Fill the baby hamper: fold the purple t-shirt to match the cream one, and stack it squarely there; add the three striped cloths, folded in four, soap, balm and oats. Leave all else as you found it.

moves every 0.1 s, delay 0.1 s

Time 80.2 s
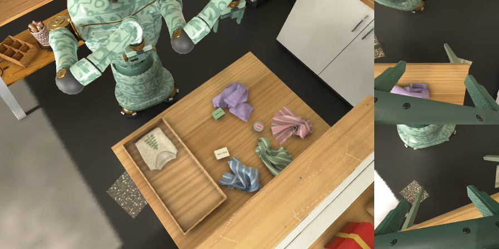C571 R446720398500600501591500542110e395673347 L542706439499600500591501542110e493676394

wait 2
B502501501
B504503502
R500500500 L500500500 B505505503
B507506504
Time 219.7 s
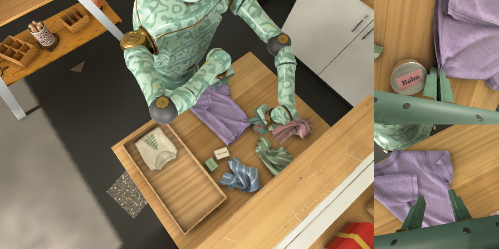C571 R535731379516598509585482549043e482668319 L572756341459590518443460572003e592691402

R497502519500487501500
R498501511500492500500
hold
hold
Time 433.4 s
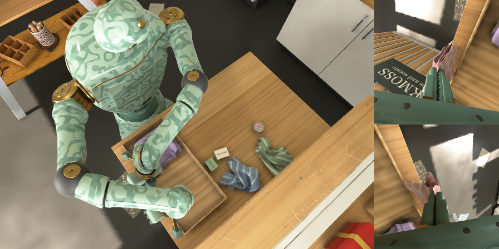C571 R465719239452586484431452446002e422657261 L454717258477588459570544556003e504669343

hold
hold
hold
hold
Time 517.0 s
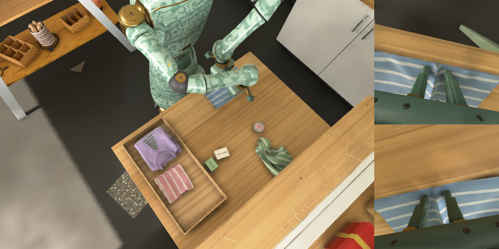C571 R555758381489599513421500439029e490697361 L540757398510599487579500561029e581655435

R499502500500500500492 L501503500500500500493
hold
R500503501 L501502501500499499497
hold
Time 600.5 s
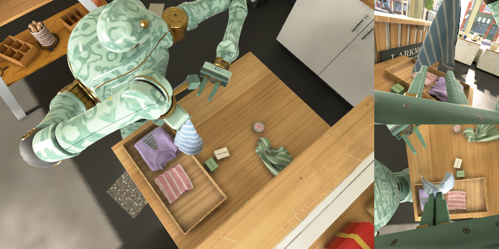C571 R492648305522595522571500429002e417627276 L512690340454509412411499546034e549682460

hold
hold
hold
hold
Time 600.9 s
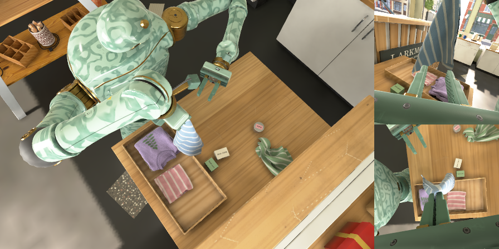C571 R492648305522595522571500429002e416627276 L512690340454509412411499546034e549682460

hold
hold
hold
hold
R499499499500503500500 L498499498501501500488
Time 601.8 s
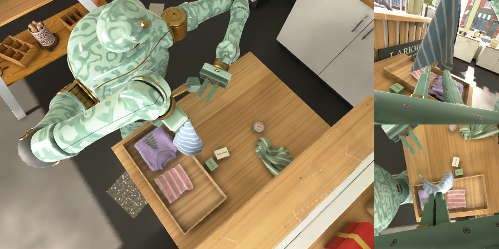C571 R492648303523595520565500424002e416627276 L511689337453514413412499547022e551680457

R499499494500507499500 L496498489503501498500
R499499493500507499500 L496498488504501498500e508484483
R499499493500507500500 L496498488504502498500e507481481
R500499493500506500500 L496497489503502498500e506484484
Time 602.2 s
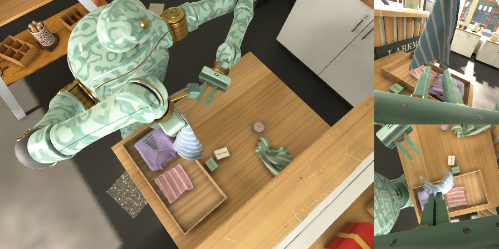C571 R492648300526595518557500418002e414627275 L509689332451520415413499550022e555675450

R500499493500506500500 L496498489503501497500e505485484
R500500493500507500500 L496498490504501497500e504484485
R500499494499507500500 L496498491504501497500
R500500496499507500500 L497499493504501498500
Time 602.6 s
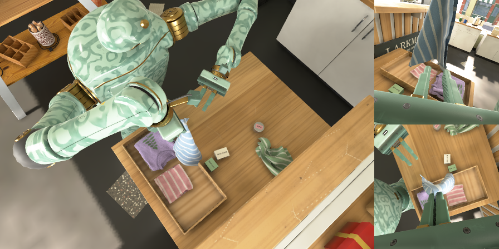C571 R492648297527595515549500413002e413627275 L507688327450527417414500552022e557668443

R500499497500506500500 L498499495503502498500
R499499498500504500500
hold
R500500501
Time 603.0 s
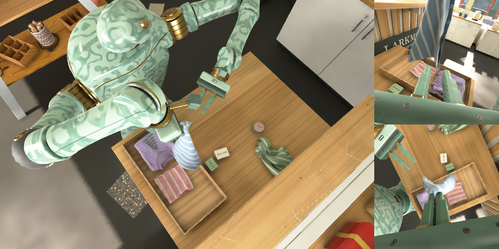C571 R492648295528595513542500409002e413627275 L507688325449531419415500553022e558665439

R500500501
hold
hold
hold
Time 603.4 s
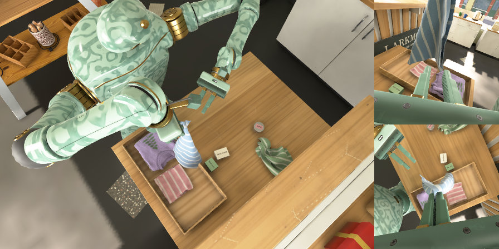C571 R493648296528595513542499409002e413627275 L507688325449531419415500553022e557665439

R499499500
hold
hold
hold
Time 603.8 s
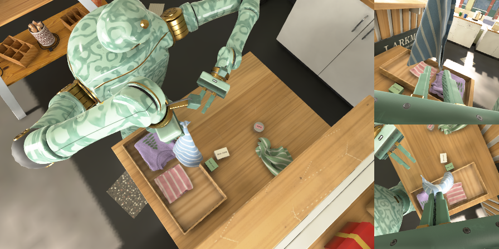C571 R492648295528595513542500409002e413627275 L507688325449530419415500553022e557665439

hold
hold
hold
hold
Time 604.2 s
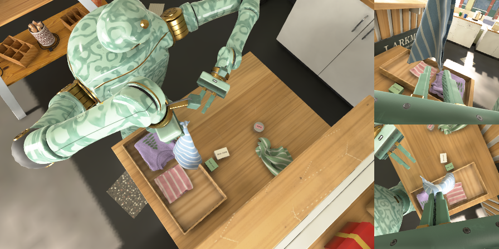C571 R492648295528595513542499409002e413627275 L507688325449530419415500553022e557665439

hold
hold
hold
hold
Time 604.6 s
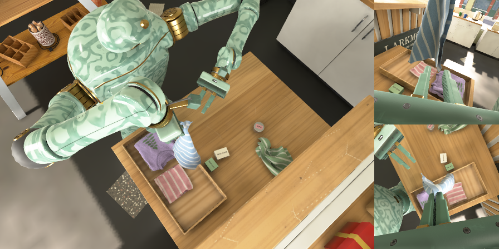C571 R492648295528595513542499409002e413627275 L507688326449530419415500553022e557665439

hold
hold
hold
hold
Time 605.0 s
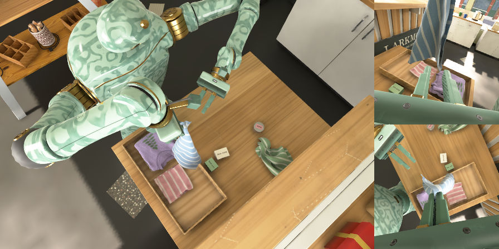C571 R493648295528595513542499409002e413627275 L507688325449530419415500553022e557665439

hold
hold
hold
hold
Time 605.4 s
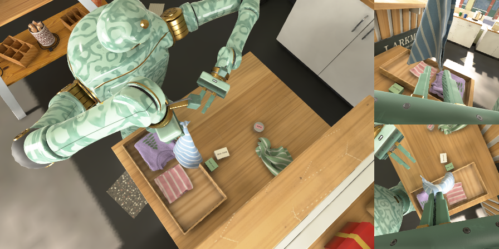C571 R493648295528595513542499409002e413627275 L507688325449530419415500553022e557665439

hold
hold
L499500500
L497501497
L494502493
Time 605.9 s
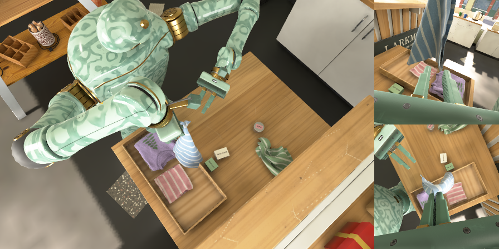C571 R493648296528595513542499409002e413627275 L507688325449530419415500553022e558665439

R499500500 L492503489
L491504487
L490504486
L489504486
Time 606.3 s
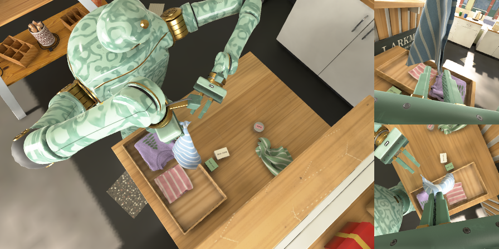C571 R492648295528595512542499409002e413627275 L503690320449530419415500553022e558661432

L490504486
L491504488501499499497
L493503491
L495501495
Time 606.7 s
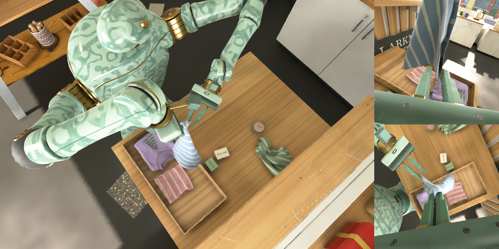C571 R492648295528595513542499409002e413627275 L499692314450532419415500553019e557654422

L498500498
hold
hold
L499500501500500500493
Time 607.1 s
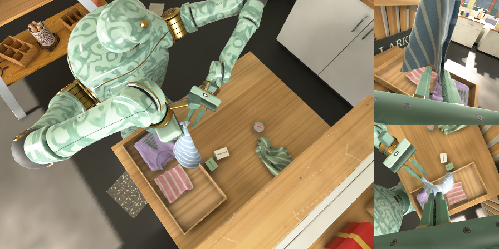C571 R492648295528595513542499409002e413627275 L498692313450532419415500553019e557651419

hold
hold
hold
L500499500500500500496
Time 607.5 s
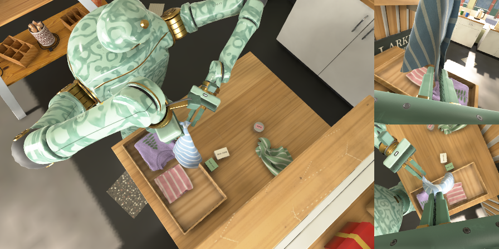C571 R492648295528595513542499409002e413627275 L498692313450532419415500553012e557651419

hold
L500500500500500500497
hold
hold
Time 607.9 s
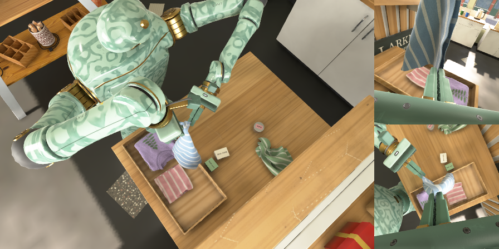C571 R492648295528595513542499409002e413627275 L499692313450532419415500553002e557651419

L499499501
hold
hold
hold
hold
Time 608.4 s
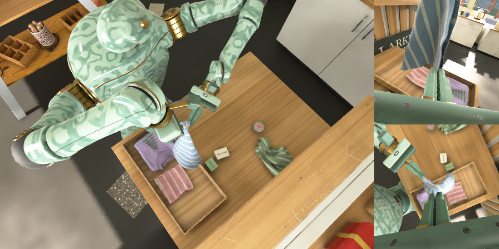C571 R492648295528595513542499409002e413627275 L498692313450532419415500553002e557651420

hold
hold
hold
hold
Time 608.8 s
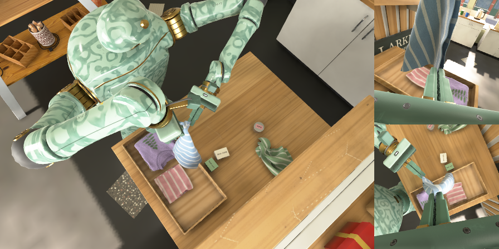C571 R492648295528595513542499409002e413627275 L498692313450532419415500553002e557651420

hold
hold
hold
hold
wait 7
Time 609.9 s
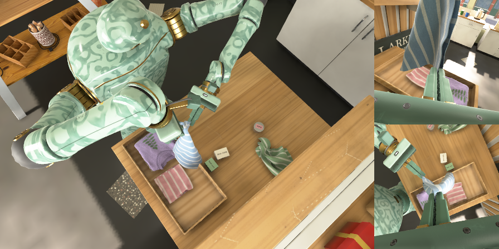C571 R492648295528595513542499409002e413627275 L498692313450532419415500553002e557651420

hold
hold
hold
hold
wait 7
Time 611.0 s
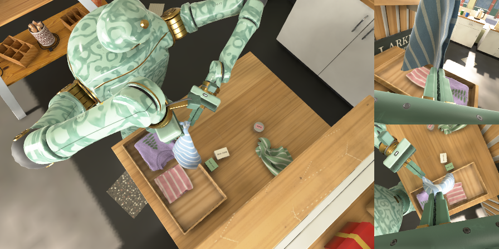C571 R492648295528595513542499409002e413627275 L498692313450532419415500553002e557651420

hold
hold
hold
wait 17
R496501501498498503500 L502498505504501497500
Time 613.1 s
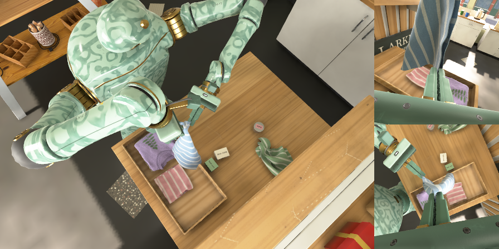C571 R492648295528595513542499409002e413627275 L498692313450532419415500553002e557651420

R492504501496496506500 L505496511508503493500
R489506502495495508500 L508494516510504492500
R488507502494495508500 L509492518511503492500
R488508502494495508500 L509491518511503491500
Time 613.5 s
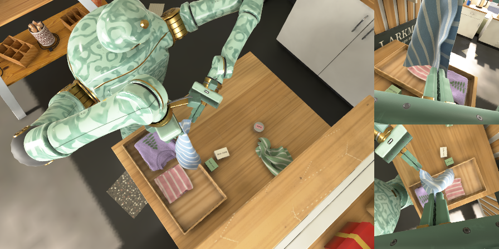C571 R489650296519598508548498412002e413624277 L501691318450545426417501556002e555648426

R488509502495495508500 L509490518511503491500
R489510503495495508500 L509489517511504491500
R489511504494495508500e504499502 L509488516511504492500
R490513504494495507500 L508487515511503492500e496493503
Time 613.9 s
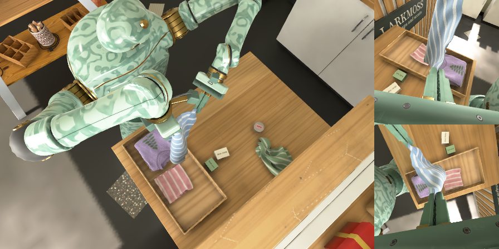C571 R484655297507600501555497416002e414623279 L505686326454562437420503560002e552644430

R490514504495495508500 L508486515511503491500e496493500
R490515505495496508500 L507486513511504491500e497493496
R490514506495495508500 L506485512511504491500e496490494
R491515507495495508500 L505485511511503491500e496490491
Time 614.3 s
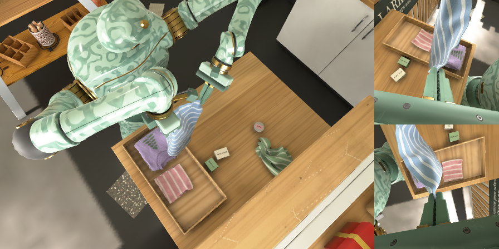C571 R481660298497600494560497420002e415623280 L508681331459575448423503564002e551642430

R493515508495495508500 L503485511511503491500e496490489
R494516510494495507500 L502485510511503492500e495489487
R495515511494495507500 L502484510511504492500e494488486
R496513510495495508500 L502486509510504491500e494489484
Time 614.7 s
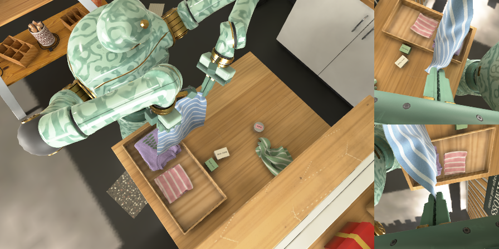C571 R477668302485598484567498426002e419621283 L510674337468588464427501568002e549636425

R497509508496496507500 L501490507510503492500e495490484
R498505504497497504500 L501495503507502495500e497494489
L500498501
hold
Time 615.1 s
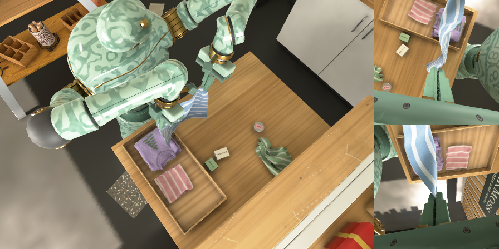C571 R477671305479595478571500429002e423620285 L511671339475594475429500571002e547634421

L499499500
hold
hold
hold
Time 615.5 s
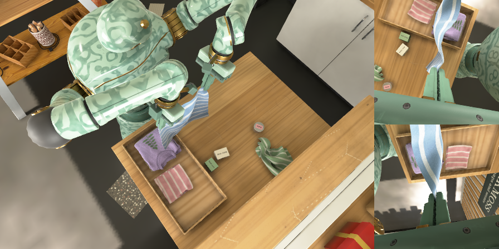C571 R476671305479595478571500429002e422621286 L511671339475594476429500571002e547634420

hold
B499502500
B498506499
B496513497
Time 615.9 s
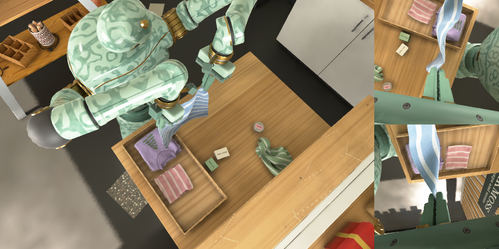C571 R477671305479595478571500429002e423621286 L511671339475594476429500571002e547634421

B494519496
B492525496
B491531495
B489536493
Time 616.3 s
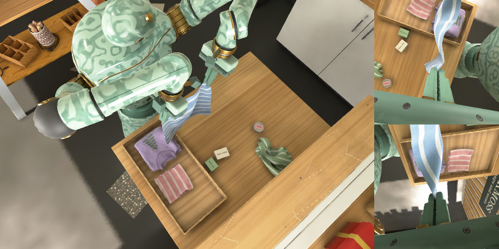C571 R479671311478595478570500429002e425621293 L514671345475594476430500571002e551634426

B487541492
B486545492
B485548492
B485550491
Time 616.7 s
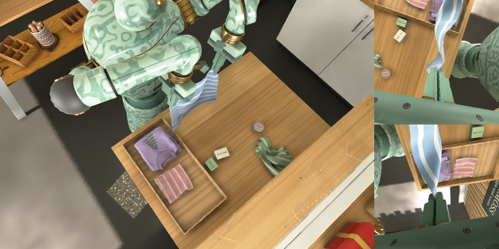C571 R486671326478595479568500427002e431621309 L521671359475594477432500573002e560634439

B484552491
B484553491
B483554490
B484553490
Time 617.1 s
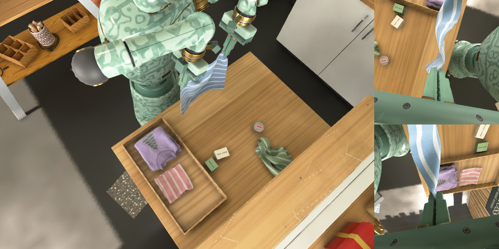C571 R495671345477595479567500425002e440621329 L531671377474594477434500575002e572634456

B484552491
B485550491
B485547492
B486544493
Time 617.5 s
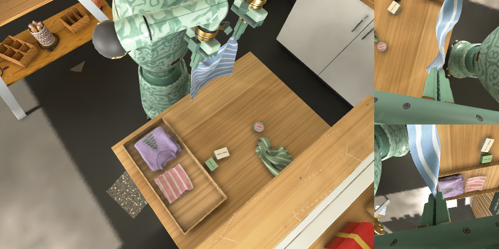C571 R506671365477595480564500423002e451621353 L543671396473594478436500577002e588634476

B488540493
B489535494
B491530495
B493524495
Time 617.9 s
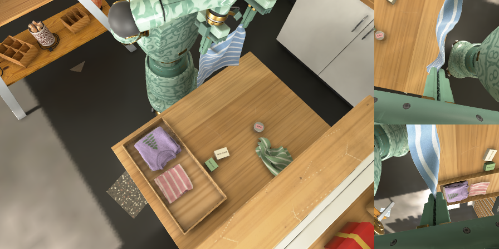C571 R513671379476595480563500422002e458621367 L551671409473594479437500578002e597634487

B494518496
B496512498
hold
hold
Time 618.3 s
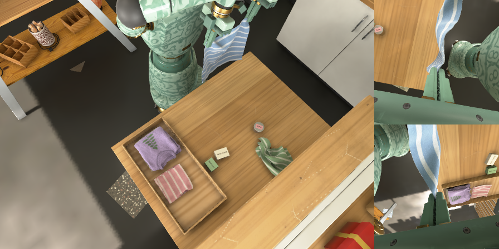C571 R516671384476595481562500422002e460621371 L554671414473594479438500579002e600634490

hold
hold
hold
hold
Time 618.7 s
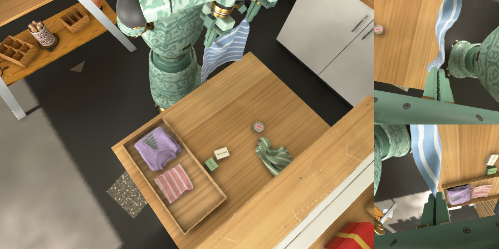C571 R516671384476595481562500422002e460621372 L554671414473594479438500579002e600634491

hold
hold
hold
hold
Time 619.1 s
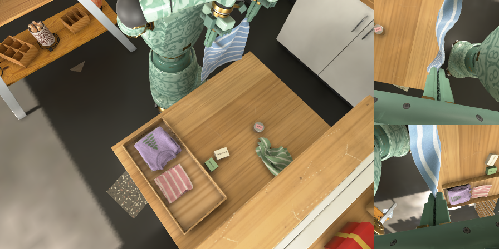C571 R516671384476595481562500422002e460621371 L554671414473594479438500579002e600634491

hold
hold
hold
hold
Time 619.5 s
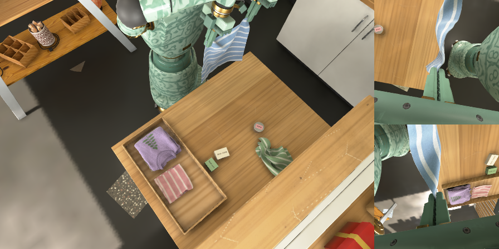C571 R516671384476595481562500422002e460621371 L554671414473594479438500579002e600634491

hold
hold
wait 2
R493507506502500502500 L494508508503500502500e505507500
R486516512505500504500 L489516515505500504500e510515499
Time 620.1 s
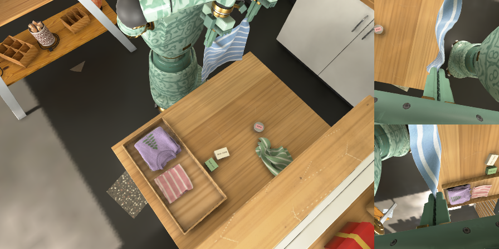C571 R516672384476595481562500422002e460621371 L554671414472594479438499579002e600634491

R481522517507500505500 L486522520506500505500
R480524519507500505500 L484524522506500505500
R481522518506500505500 L485522521506500505500
R484518514506501505500 L487518518506501504500
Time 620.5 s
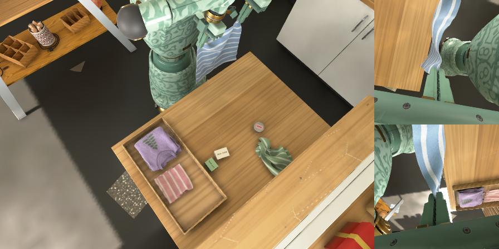C571 R508681391469595489562511422002e460625366 L548681423466593487438488578002e604640491

R491510508504501504500 L493510510504501503500
R496503503502500502500
hold
hold
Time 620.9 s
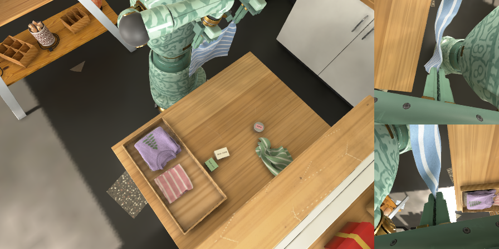C571 R505685394465594494561517423002e460629363 L546684426463592492439483578002e605642492

L499500501
hold
R501499500
R501500501
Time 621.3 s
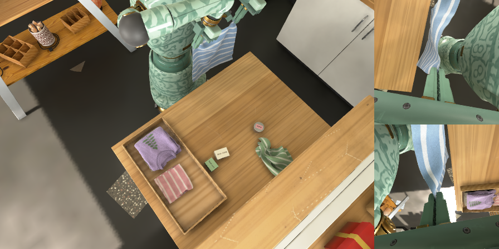C571 R505685394465594494561517423002e460629363 L546684427463592492440482578002e605642492

hold
hold
hold
hold
